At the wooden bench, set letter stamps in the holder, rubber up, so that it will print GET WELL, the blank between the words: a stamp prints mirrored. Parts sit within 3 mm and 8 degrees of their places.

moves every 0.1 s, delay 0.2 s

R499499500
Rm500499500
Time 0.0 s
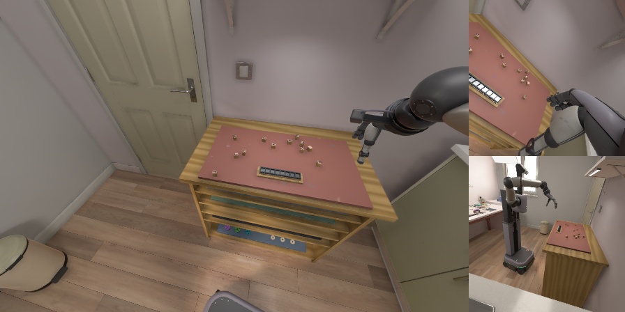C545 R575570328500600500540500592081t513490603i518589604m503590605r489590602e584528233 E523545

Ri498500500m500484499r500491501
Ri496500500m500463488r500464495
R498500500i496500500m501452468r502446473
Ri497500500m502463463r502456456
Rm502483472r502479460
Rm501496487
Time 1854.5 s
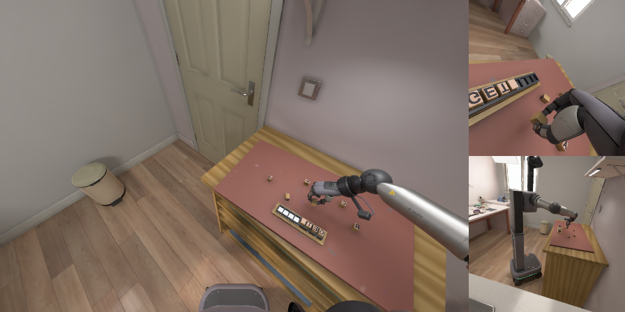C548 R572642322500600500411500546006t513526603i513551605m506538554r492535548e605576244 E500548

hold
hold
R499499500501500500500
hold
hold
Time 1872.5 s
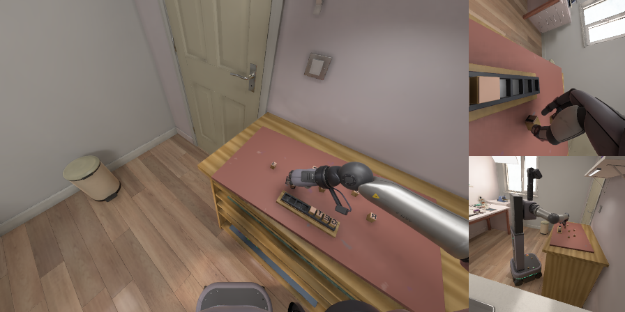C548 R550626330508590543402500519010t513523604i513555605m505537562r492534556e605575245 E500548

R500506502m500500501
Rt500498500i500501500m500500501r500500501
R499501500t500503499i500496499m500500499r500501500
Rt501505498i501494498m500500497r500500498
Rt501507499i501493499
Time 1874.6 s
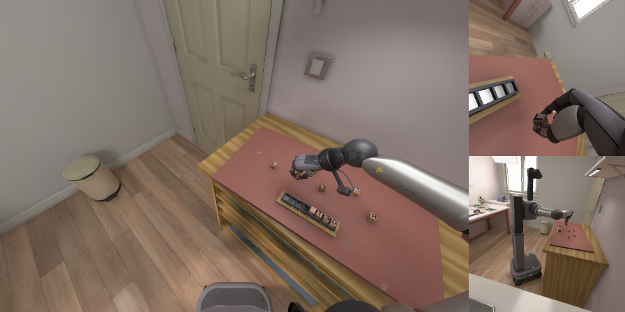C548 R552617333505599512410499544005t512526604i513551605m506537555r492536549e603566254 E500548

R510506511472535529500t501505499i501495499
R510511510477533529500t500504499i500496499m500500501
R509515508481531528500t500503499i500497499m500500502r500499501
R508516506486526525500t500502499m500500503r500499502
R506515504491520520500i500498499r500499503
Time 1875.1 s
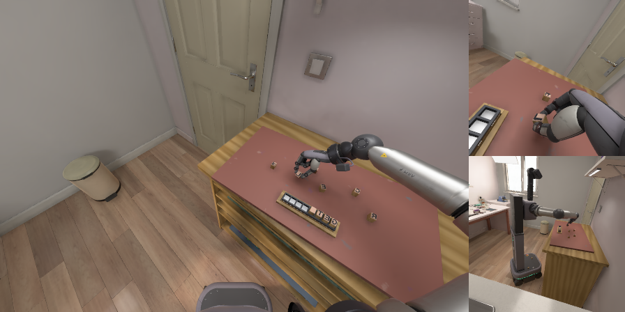C548 R554618337463590476444500583005t513526605i513551606m506537555r492536549e602567258 E500548

R504511502495513513500m500500503
R502506501498507507500t500502500r500500502
R500502500t501502500
Rt501504499i501495499
Ri501496499m500500499r500500499
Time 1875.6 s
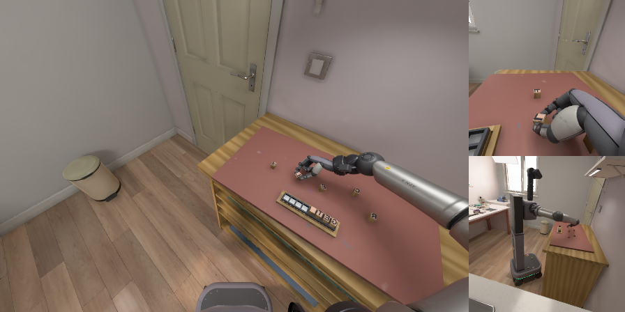C548 R556623339434572478469500595006t512526604i513551605m506537559r492535552e603571256 E500548

hold
Rt500503499i500498499
Rt500502500
R499501500t500503499i500497499m500500501r500500501
R499504500499500501500t501506499i501494499m499500500r500500499
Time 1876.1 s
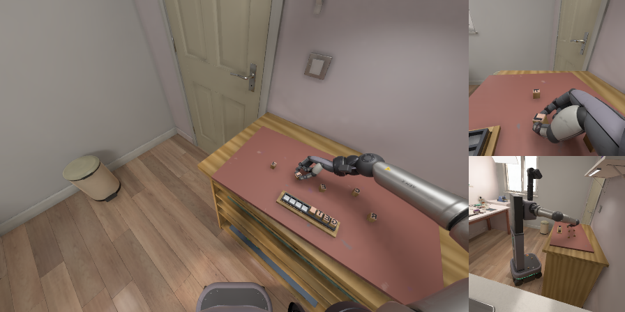C548 R556624339434572479469500595006t513526604i513551605m506537558r492535552e603571256 E500548

R499507499t501508498i501493498m500500498
R499508499r500500498
R499507499500500501500t500505499i501494498m500500497r500501498
R499507500t500504499i500496499m500500499
R500507500t500503499i500497499r500500501
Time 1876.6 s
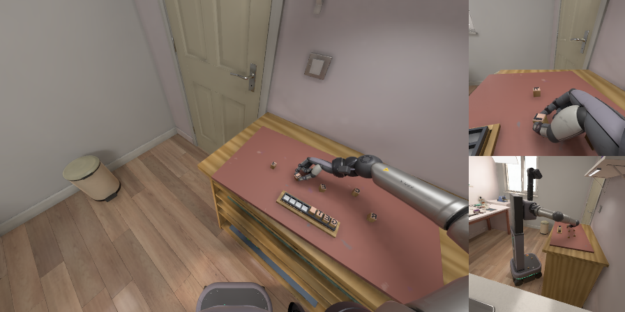C548 R556626339433571478469500595005t513526604i513551605m506537557r492535551e603572257 E500548

R501504501m500500501
R502503501t500502500i500498500m500500502r500499502
R503502501t500504499i500498499m500500502
R502502501t501506499i501495499
R501502500t500505499i500496499
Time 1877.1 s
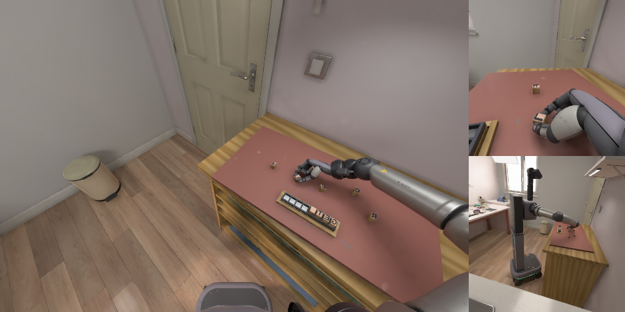C548 R557628339432570478469500595006t513525604i513551605m506537557r492535551e602572258 E500548

Rm500500499
Rt499504499i500497499
Rt499503499i500498499m499500500
Rm500500501
Rt499502500i500499500
Rt500501500
Rt500499500i500501500m500500499
Rt500498500i500502500
R499499500t500496500i500503500
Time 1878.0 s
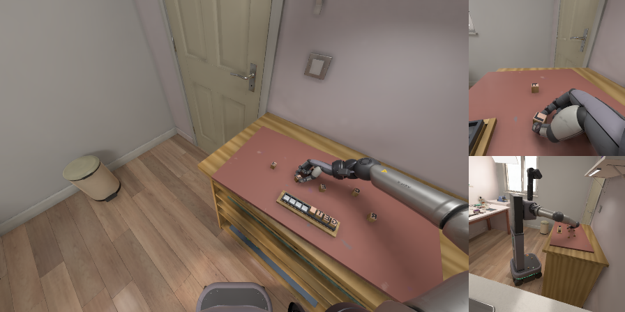C548 R558628339433571478469500595006t513525605i513551605m506537558r492534552e602572258 E500548

R499495500t500495500i500504500
R499490500t500489500i500512500m500500502r500500502
R499484499500500498500t500486500i500517500r500500503
R498481499501500496500t499489500
R497479499503500490500m500500503
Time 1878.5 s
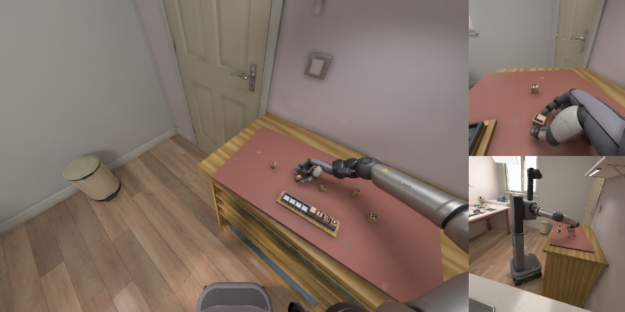C548 R557627339433571478469500595019t513517605i513559605m506537558r492534553e602572258 E500548

R497481499505500485500r500499501
R497486499506500482500
R497491499506500482500m500500501
R494495500506499483500e498482499
R493497500506499482500e492460504
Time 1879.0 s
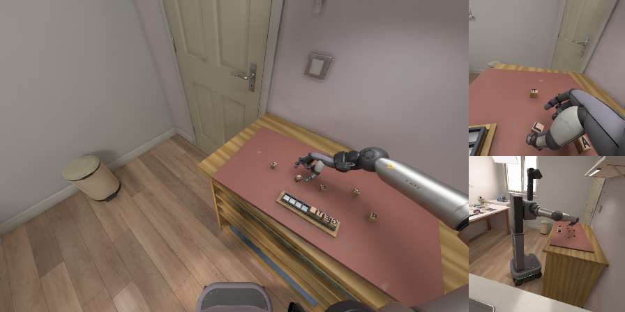C548 R557620339446582482469501595033t512508605i513571605m506537562r492534555e603570254 E500548

R494497499507499478500e482434508
R497497498509501474500e468416511
R500497497510501472500
R501498497509502473500
R501499497507501478500
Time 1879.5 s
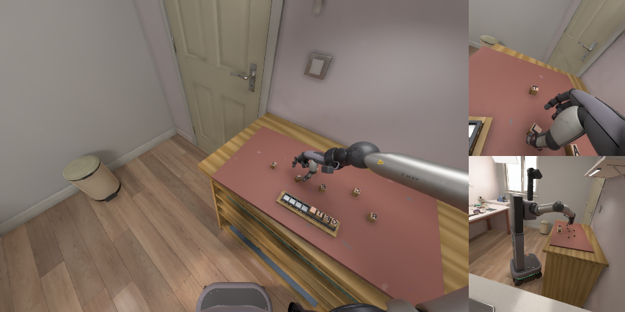C548 R555620339474596491468500595033t512508605i513571605m506537562r492533555e598551257 E500548

R500499498505501484500
R499499499503500491500
hold
hold
hold
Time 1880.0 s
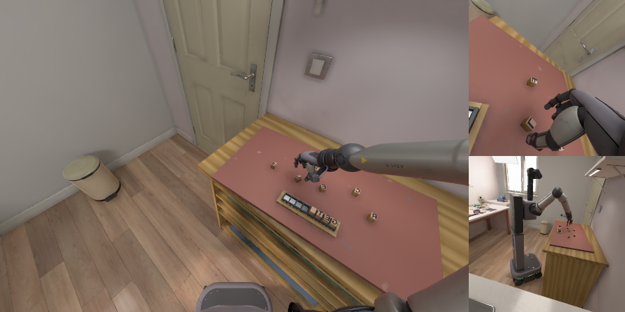C548 R557619339499600500469500595033t512508605i513571605m506537562r492533555e579527263 E500548

hold
hold
R499495500
R499490500
R499483500e497493491
R499479500e497492489
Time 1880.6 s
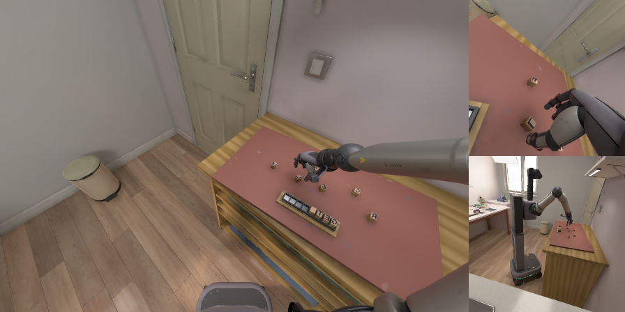C548 R557619339500600500469500595033t512508605i513571605m506537562r492533555e578526263 E500548

R499480499e498493489
R499483499e500495491
R499489499e500498494
R499494500e500499497
Re500500499
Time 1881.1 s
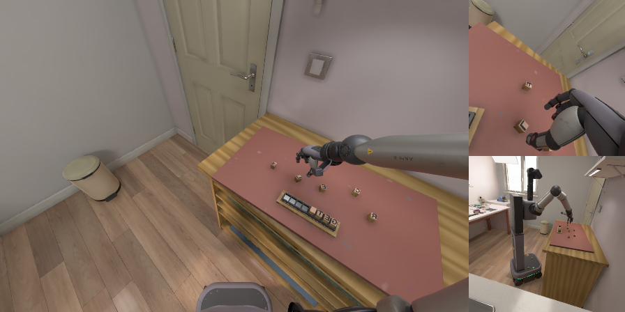C548 R557612339500600500469500595033t512508605i513571605m506537562r492533555e577524259 E500548

hold
hold
B498502500
B492507500
B483515500
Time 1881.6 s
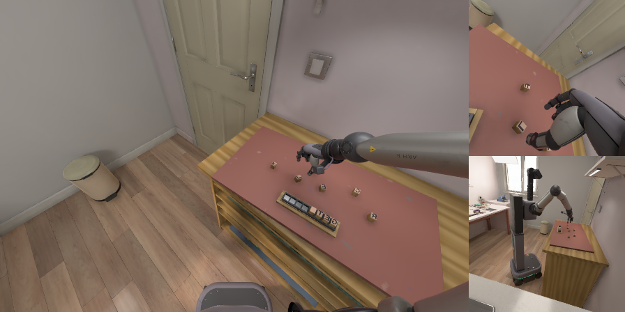C548 R557611339500600500469500595033t512508605i513571605m506537562r492533555e577523258 E500548

B474523500
B467530500
B461535500
B457538500
B454541500
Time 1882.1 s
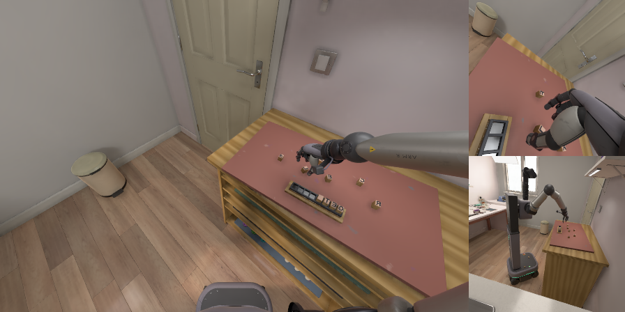C548 R556611339500600500469500595033t512508605i513571605m506537562r492533555e578523260 E500548

B452542500
B452542499
B454540499
B458537500
B464533500
